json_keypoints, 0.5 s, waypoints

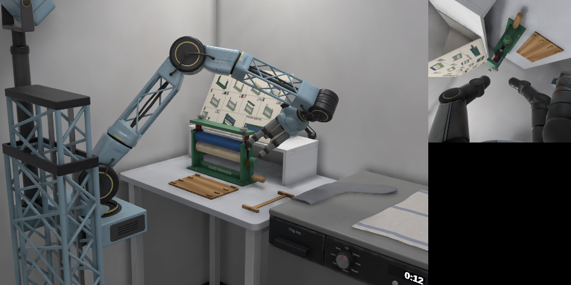R 648 -256 265, 17 88 -44, -88 -7 -47, 39, tips 0 -32 176, 30 123 159, 0 30 178, -30 125 157. Camera -938 -1503 754, 69 67 -26, 70 -72 0
{"arm": {"points": [627.7, -362.4, 318.0, 673.5, -254.4, 279.1, 622.0, -258.5, 251.4], "thumb": [0.0, -32.0, 175.8], "index": [30.3, 122.6, 158.9], "middle": [0.0, 29.8, 178.3], "ring": [-30.3, 124.8, 156.8]}}

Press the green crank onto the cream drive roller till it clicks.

{"done": true}
